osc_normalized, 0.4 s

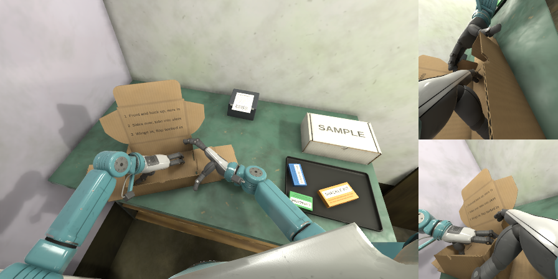R 442 -30 65, 7 97 -23, 98 -1 22, 96, tips 15 -36 106, 21 130 107, 7 130 108. L 478 62 -4, 23 4 -97, -26 97 -2, 96, tips 15 37 105, 21 -130 107, 4 -130 108. Base. Head -15 52. Camera 108 -19 616, 60 -16 -79, -26 -97 0

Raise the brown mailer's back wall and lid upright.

[0.005, 0.000, 0.005, 0.006, 0.010, 0.002, -1.00, 0.000, 0.000, 0.000, 0.000, 0.000, 0.000, -0.013, -0.001, -0.002, 0.000, 0.000, 0.000, 0.000, 0.000, 0.000, -1.00, 0.000, 0.000, 0.000, 0.000, 0.000, 0.000, 0.000, 0.000, 0.000, 0.000, 0.000, 0.000, 0.000, 0.000]
